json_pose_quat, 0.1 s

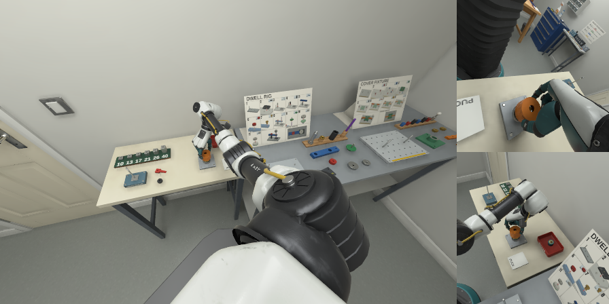R 490 -364 77, 0 0 -100, -14 99 0, 30, tips 17 16 124, 17 77 125, 7 45 62, -10 43 56, -22 42 51. Base. Head -47 49. Camera 46 -62 694, 44 -48 -76, -74 -68 0
{"arm": {"position": [0.490, -0.364, 0.077], "rotation": [0.000, -0.071, 0.997, -0.002], "gripper": 0.030, "thumb": [0.017, 0.016, 0.124], "index": [0.017, 0.077, 0.125], "middle": [0.007, 0.045, 0.062], "ring": [-0.010, 0.043, 0.056], "little": [-0.022, 0.042, 0.051]}, "base": [0.000, 0.000, 0.000], "head": [-0.827, 0.853]}

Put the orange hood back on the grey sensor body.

{"arm": {"position": [0.491, -0.364, 0.061], "gripper": 0.015, "thumb": [0.019, 0.047, 0.116], "index": [0.019, 0.045, 0.116]}}
